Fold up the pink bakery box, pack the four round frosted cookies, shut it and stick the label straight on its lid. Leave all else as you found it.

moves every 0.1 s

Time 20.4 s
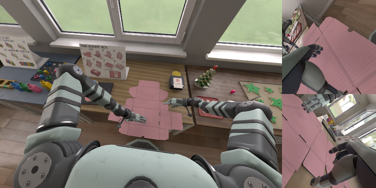C558 R552675332460590517411457516047t513500604i513582605m505537562r492534556e602586283 L488678299496600501401496510081t512531589i518390589m504389591r489389588e427570317 E507558

Rt500508488i500491490
R499498499500500500500t500509490i500491489
Rt500504494i500496494
R499499499t500503497i500496496
Rt499502500i500497500r500500499
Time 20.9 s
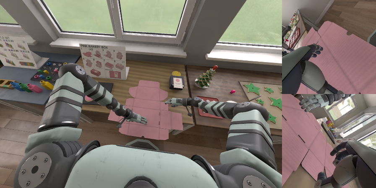C558 R551674332458589517411456515030t513510591i513570593m505537562r492534556e602587283 L489678298497600500401497513081t512531589i518390589m504389591r489389588e428570317 E507558

R499500499t500511498i501488496m500500498r500500498
R498500499t500500499i500499499m500500501r500500499 L499500500
Rm500500501r500500501
Rt500495500m500500501r500500501
hold
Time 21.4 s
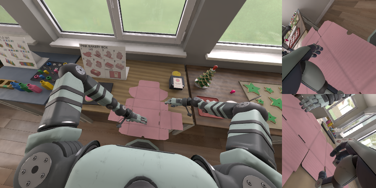C558 R551675332458589517411456515028t513511590i513567591m505537562r492534555e602588283 L489678299497600500401497513081t512531589i518390589m504389591r489389588e428570317 E507558

L500500499
R500501499 L499507498502500500500
R500505499 L496519496504501500500
R500506499 L495524495504501499500
R500505500500501500500 L498521497504500499500
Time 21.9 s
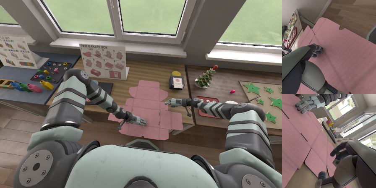C558 R551677332458589517411456515028t513511590i513567591m505537562r492534555e601590283 L488686298498600504401498514081t512531589i518390589m504389590r489389588e429577317 E507558

R499507500 L499513498504500499500
R497512499 L499506499
R494513499
R490510500
R486506501 Lm499501501
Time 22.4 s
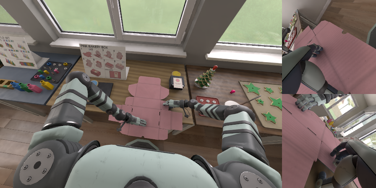C558 R548682333458589517412456515028t513511590i513567591m505537562r492534555e598595284 L488688298500600507401498514081t512531589i518390589m504389590r489389588e428580317 E507558

R483502502 Lm499501502
R485502501i500501501 L500494502498500502500
L501480508494500502500m500502502
L503476517494500502500
L504485528m500501500e502482501
